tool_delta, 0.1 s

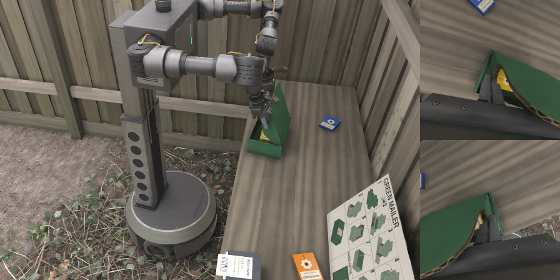R 254 977 1255, 35 93 -11, -41 5 -91, 2. L 314 979 1448, 35 93 -11, -18 -5 -98, 2. Base. Camera 1948, 0 65 76, 100 -1 0

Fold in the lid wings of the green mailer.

R481503511502518499498 L481497509498518501498 B500500500
